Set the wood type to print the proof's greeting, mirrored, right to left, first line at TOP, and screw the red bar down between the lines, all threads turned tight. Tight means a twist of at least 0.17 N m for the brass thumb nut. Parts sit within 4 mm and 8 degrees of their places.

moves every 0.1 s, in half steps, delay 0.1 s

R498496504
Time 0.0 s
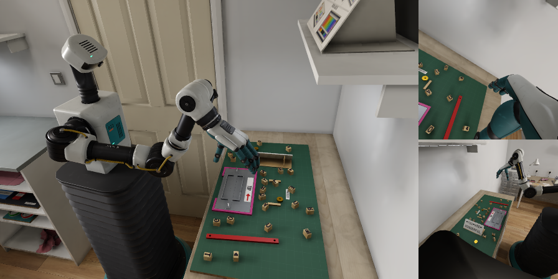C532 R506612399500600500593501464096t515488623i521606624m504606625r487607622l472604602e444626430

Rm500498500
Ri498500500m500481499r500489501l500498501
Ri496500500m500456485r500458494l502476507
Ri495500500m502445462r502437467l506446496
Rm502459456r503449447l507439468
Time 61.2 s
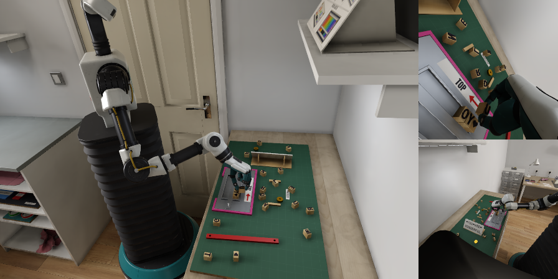C532 R513678447496594467599499485010t516530624i515564625m507545563r490543556l478542551e414648451

R488500529
hold
hold
hold
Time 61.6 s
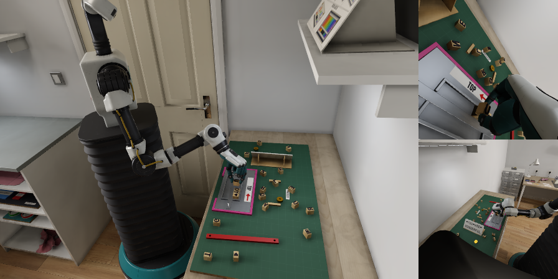C532 R510678455490594467595499469010t516530624i515564625m507545563r490543556l478542551e415653465

R500496504
hold
hold
hold
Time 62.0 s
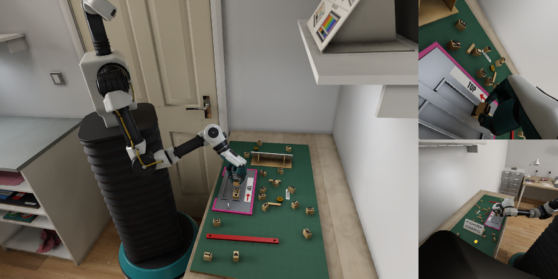C532 R510678455490594467595499469010t516530624i515564625m507545563r490543556l478542551e415653465

hold
R500500498500502500500
hold
hold
hold
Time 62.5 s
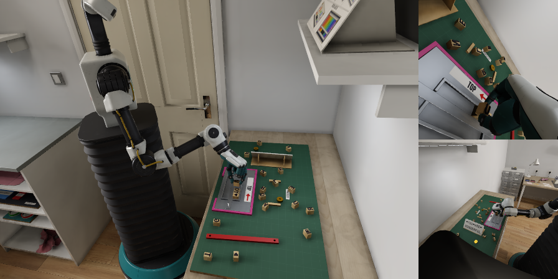C532 R510679455490594468595500468010t516530624i515564625m507545563r490543556l478542551e415653465

R498498504500498500500
R498500506
R498502506500496500500
R500504504
R500510504
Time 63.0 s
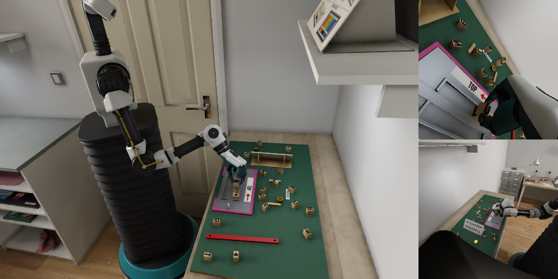C532 R510679455490594468595500470010t516530624i515564625m507545563r490543556l478542551e415653465

R500518502
R498524502
R498524500t500511497i501489497
R498516500
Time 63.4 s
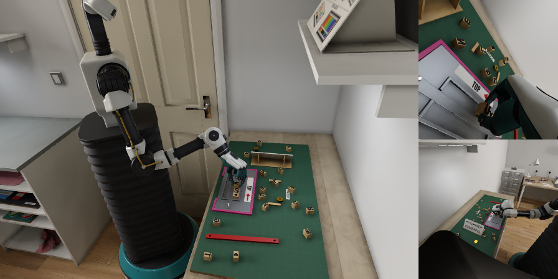C532 R510683456490594468595500470010t516530624i515564625m507545563r490543556l478542551e414653466

R500508500
R504502500
R506500500
R504500500
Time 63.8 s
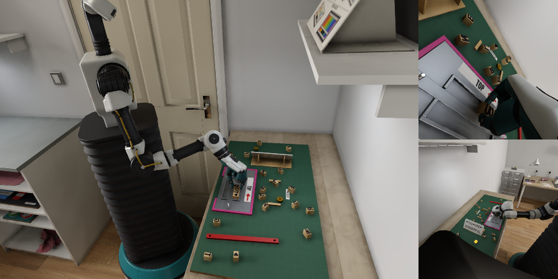C532 R510686455490594468596500470010t515530624i515564625m507545563r490543556l478542551e414654466

R502502498
R500502498
R498500498
hold
